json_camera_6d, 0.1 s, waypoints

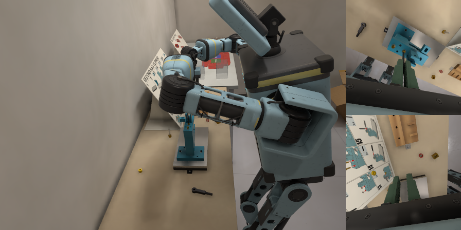R 108 -151 1449, 11 85 52, 98 -1 -18, 16. L 65 -32 1128, 12 85 51, -11 -50 86, 5. Base. Camera 851, -11 -85 -52
{"right": {"position": [0.108, -0.151, 1.449], "rotation": [0.147, -0.527, 0.837, 0.983, -0.013, -0.181], "gripper": 0.016}, "left": {"position": [0.065, -0.032, 1.128], "rotation": [-0.987, 0.159, -0.033, -0.110, -0.503, 0.857], "gripper": 0.005}, "base": [0.000, 0.000, 0.000]}

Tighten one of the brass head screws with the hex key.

{"right": {"position": [0.108, -0.151, 1.448], "rotation": [0.136, -0.526, 0.839, 0.985, -0.018, -0.171], "gripper": 0.016}, "left": {"position": [0.065, -0.032, 1.128], "rotation": [-0.839, 0.366, -0.404, -0.532, -0.387, 0.754], "gripper": 0.000}, "base": [0.000, 0.001, 0.000]}
